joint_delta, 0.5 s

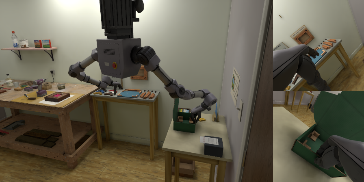R joints 28 23 50 49 -104 -128, 427 -403 60, 0 0 -100, -42 91 0, 0, tips 15 40 124, 21 52 125, 5 52 125, -11 40 60, -27 38 54. L joints -50 50 115 -31 -27 85, 319 430 173, 26 4 -97, -95 -17 -26, 96, tips 15 12 123, 26 -105 124, 5 -106 125, -16 -106 122, -40 -102 103. Torso joints 748. Base. Camera -886 -1048 811, 67 67 -32, 70 -72 -4

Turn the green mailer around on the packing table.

R354582680658566681500t504530485i499484493m500484491r500502496l500501497 Li500500500m500500500 B500500500
